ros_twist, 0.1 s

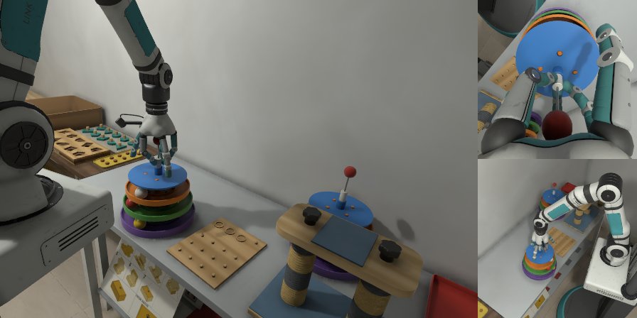R 482 33 206, 0 0 -100, 95 -31 0, 12, tips 0 -13 145, 89 -29 146, 8 12 145, -9 12 145, -89 -29 145. Base. Camera -172 -459 583, 86 31 -40, 37 -92 9

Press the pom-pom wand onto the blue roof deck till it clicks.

twist: {linear: {x: -0.002, y: -0.007, z: -0.009}, angular: {x: 0.00, y: 0.00, z: 0.00}}
gripper: {position: 0.000}
thumb: {thumb_x: 0.000, thumb_y: -0.120, thumb_z: 0.090}
index: {index_x: 0.000, index_y: 0.000, index_z: 0.000}
middle: {middle_x: 0.060, middle_y: 0.090, middle_z: 0.080}
ring: {ring_x: -0.070, ring_y: 0.100, ring_z: 0.080}
little: {little_x: 0.000, little_y: 0.000, little_z: 0.000}
cmd_vel: {linear: {x: 0.000, y: 0.000}, angular: {z: 0.00}}
